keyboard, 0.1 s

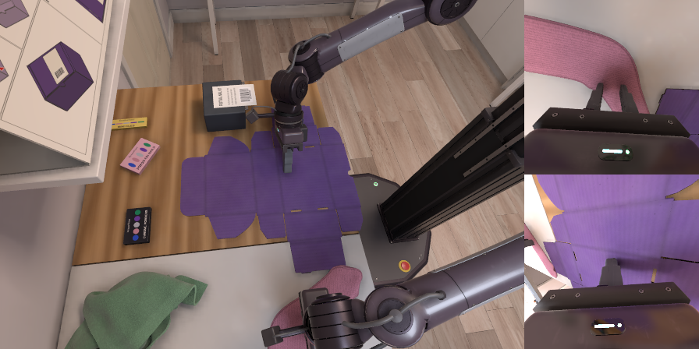R 89 653 365, 5 86 -51, -12 51 85, 0. L 118 653 2, 0 100 0, -11 0 99, 30. Base. Camera 668, 3 88 47, 100 -4 0

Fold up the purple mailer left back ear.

-
